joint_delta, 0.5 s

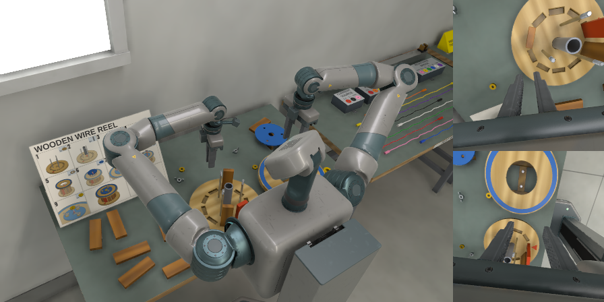R joints 143 58 -106 137 -50 91 -14, 343 -269 1178, 0 0 -100, -100 0 0, 58. L joints 98 14 -87 106 99 -92 -12, 511 -31 1033, 0 0 -100, -97 26 0, 22. Torso joints 696. Base. Camera -363 559 2115, 57 -43 -69, -54 -84 8

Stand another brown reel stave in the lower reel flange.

R499502499503497499500500 L472686458543459522749500 T502 B500500500
